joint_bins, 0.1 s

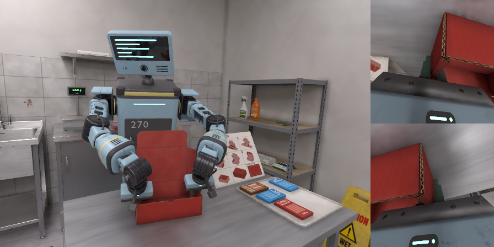R joints 94 5 -105 41 111 -95 -145, 506 -100 28, -49 0 -87, 0 -100 0, 9. L joints 93 12 -99 48 106 -99 -143, 500 140 41, -51 1 -86, 1 -100 -1, 10. Torso joints 481. Base. Camera 1286 -147 480, -94 29 -16, 29 96 3

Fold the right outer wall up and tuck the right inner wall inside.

129 130 128 134 127 130 131 13 126 127 128 126 127 129 127 12 128 128 128 128
